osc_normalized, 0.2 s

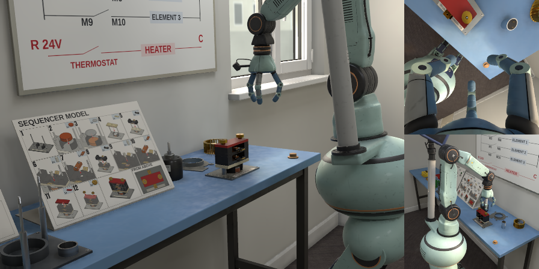R 291 -8 241, 0 0 -100, 28 -96 0, 66, tips 0 -41 147, 36 20 146, -36 21 147. Base. Camera -562 1434 445, 60 -77 -19, -79 -61 -4

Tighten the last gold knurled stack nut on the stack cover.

done
